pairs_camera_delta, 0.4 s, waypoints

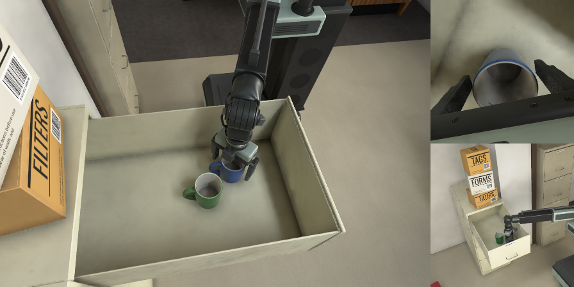R 51 69 834, -4 52 85, 81 52 -28, 110. Camera 791, 5 -53 -85

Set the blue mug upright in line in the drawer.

position x=+0 y=+0 z=+0 rotation rx=+0.0 ry=-0.2 rz=-0.3 grip=-66
